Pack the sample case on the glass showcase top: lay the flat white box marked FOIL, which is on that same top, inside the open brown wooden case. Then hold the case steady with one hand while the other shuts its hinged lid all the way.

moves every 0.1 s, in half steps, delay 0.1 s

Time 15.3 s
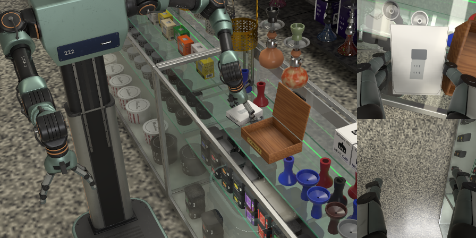C535 R402765539500600500592500539126t500425646i512574647m488574647e372734608 L545819702522595522555507417084t500553646i512452646m488453646e519725758

L519454451498514505500
L532468446495510504500
L537482442492508501500
L541492443493504498500
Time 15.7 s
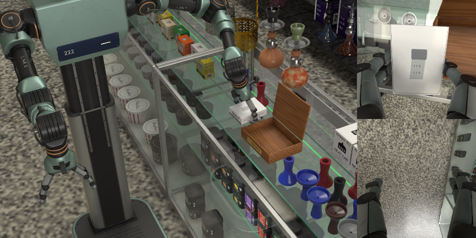C535 R402765539500600500592500539126t500425646i512574647m488574647e372734608 L547810693521596521546509412084t500553646i512452646m488453646e519729754

L541496443493502498500
L541500441493502498500
L541504441494502496500
L538506446
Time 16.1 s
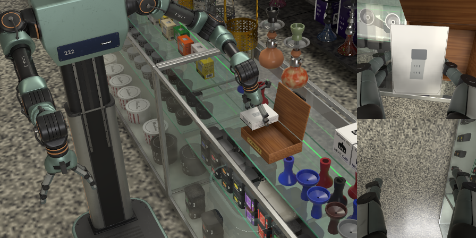C535 R402765539500600500592500539126t500425646i512574647m488574647e372734608 L558809679521597514544504410084t500553646i512452646m488453646e514745743

L534504452497502497500
L525502464
L517502475497500497500
L507500489
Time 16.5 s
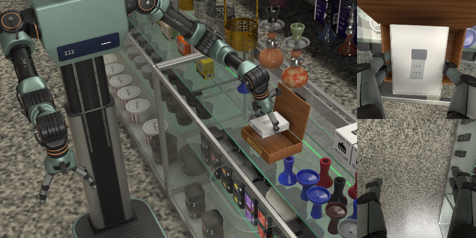C535 R402765539500600500592500539126t500425646i512574647m488574647e372734608 L566811668522597512543502410084t500553646i512452646m488453646e511753729

hold
hold
L496496501499500498500
L498498501
